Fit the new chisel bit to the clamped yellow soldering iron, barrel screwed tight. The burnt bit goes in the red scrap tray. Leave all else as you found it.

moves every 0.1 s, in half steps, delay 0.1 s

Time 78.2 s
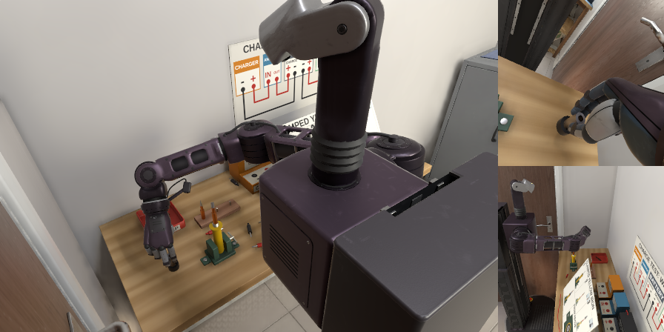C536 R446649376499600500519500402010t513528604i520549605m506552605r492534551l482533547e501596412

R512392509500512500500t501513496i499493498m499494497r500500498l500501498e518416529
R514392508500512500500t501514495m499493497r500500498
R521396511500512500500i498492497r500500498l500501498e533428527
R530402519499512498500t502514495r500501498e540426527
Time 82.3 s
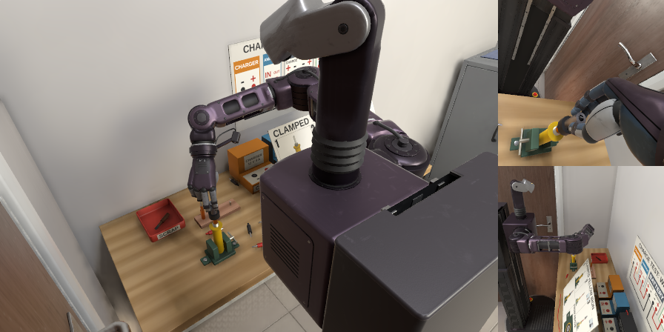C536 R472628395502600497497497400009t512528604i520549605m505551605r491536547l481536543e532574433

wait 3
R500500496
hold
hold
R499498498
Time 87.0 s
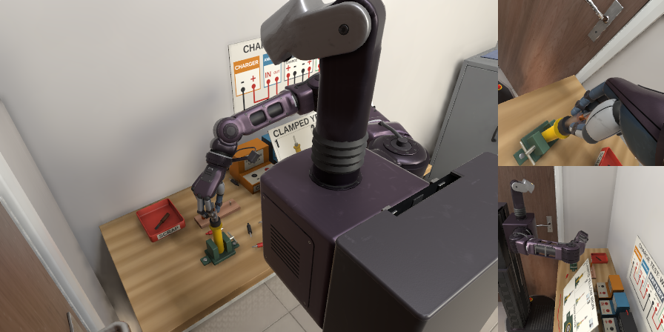C536 R472634394500600496435497424009t512529604i520549605m505551605r491536547l481536543e545578437

R498500497500566500500
R500500496500560500500e497440488
R501500494500562500500
R501502494500568500500
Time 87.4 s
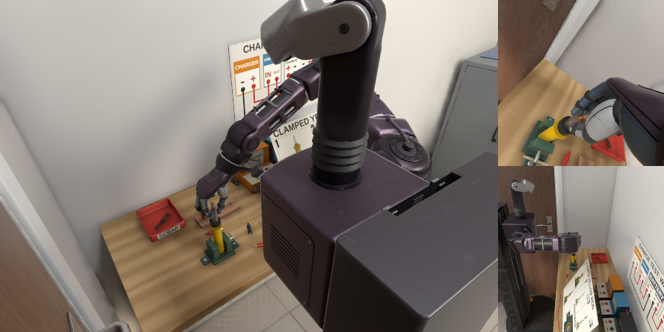C536 R472634394498600497406497467009t511529604i520548605m505552605r491536547l481536543e547564435

R500500496500574500500
R498500497500586500500t506513496m500491496
R498500497500598500500e441536492
R497500495500606500500e407486475
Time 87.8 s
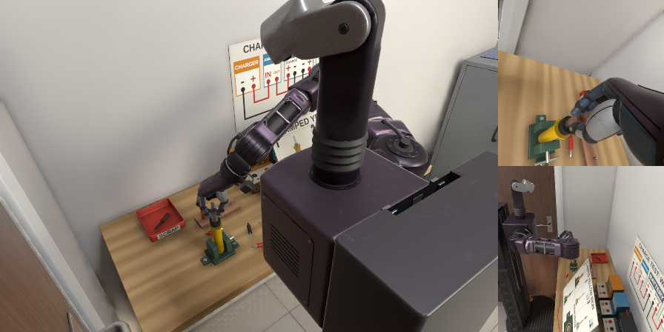C536 R472634394496600498403497524009t512529604i520549605m505552605r491536547l481536543e543573436

R497500495500606500500e382434450
R497500495502606499500e366392416
R498500497503606498500e371382389
R498500497503608498500e389404381
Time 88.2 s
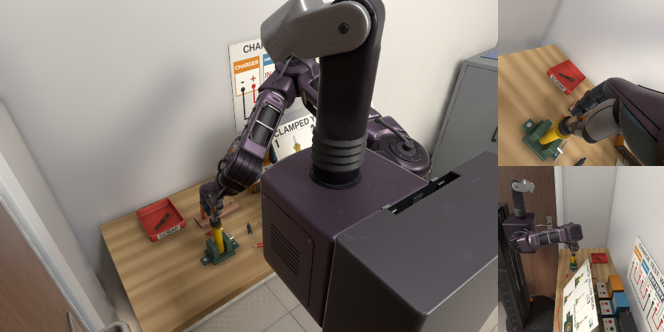C536 R472634394495600500445497583009t513529604i520549605m505552605r491536547l481536543e518555422

R498500497502608499500e414438391
R499500498502608499500e432466408
R499500498501600497500e448480426
R498500497501566497500
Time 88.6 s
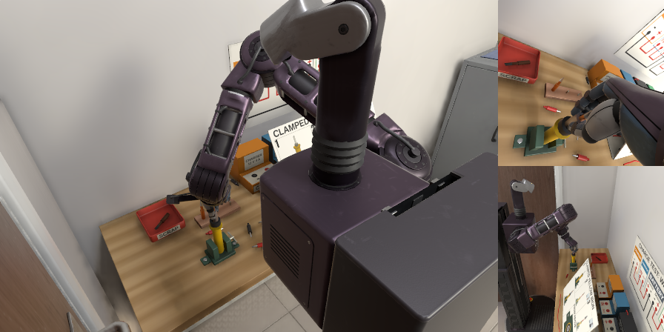C536 R472634394497600504514497599009t513528604i520549605m505551604r491536547l481536543e504546403

hold
hold
Rt502513496i498492497m500492497
hold
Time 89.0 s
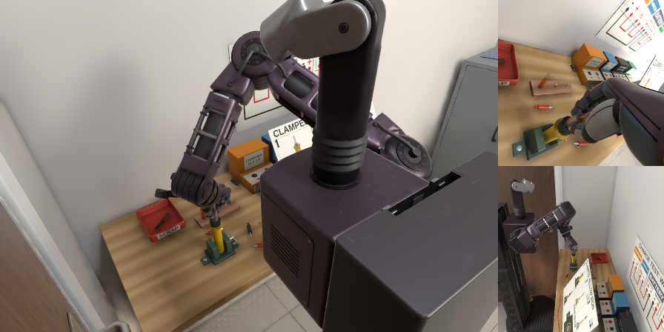C536 R471634394498600504526496597009t513529604i520549605m505552605r491536547l481536543e503546401

Rt501507499i499496499m500496499
R501500497500498500500t501500500i501500500m500499500
R501500497496492498500t501498500i500502500m500502500
R499500498492486495500t501496500i500504500m500504500
R500500500492462495500t500489500i500512500m500510500r500500501l500500501e523512537
R503500501495424496500t499488500i500516499m500514499r501497503l501498503e542518561
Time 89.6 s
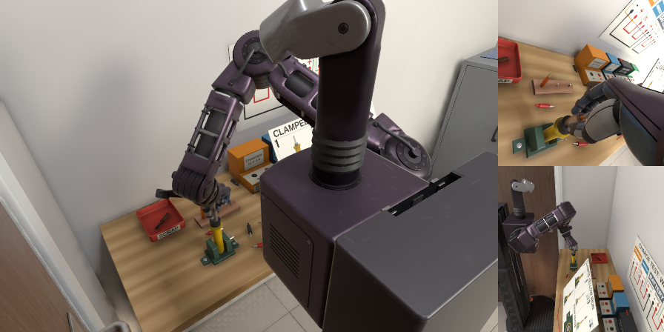C536 R471634394500600501518499598016t514525604i520552605m506555605r491536547l481536543e505547405

R504500500497394499500i500511500m500509500r500498505l501497504e561528580
R503500501498384501500m500503500r500499503l500499503e570506568
R502500499499384503500i499500500r500500502l500500502
R501500497501382502500t500499500i500499500r500500502l500500501
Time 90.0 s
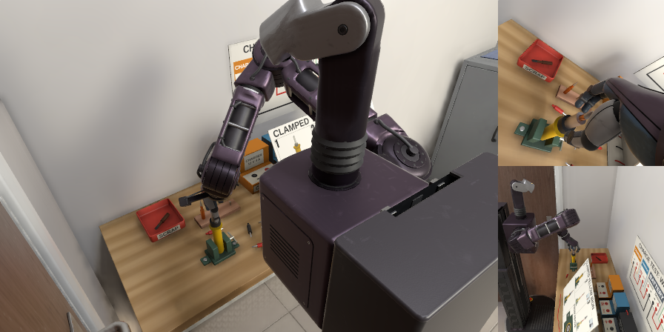C536 R472634394501600499449501586038t513515604i520566605m506566605r491534551l482533546e518549418

R501498497500382500500i500499500l500500501
R500498500500382500500r500500502l500500501
R500502500498382501500r500500502l500500501e565482518
R499506498498382501500l500500501
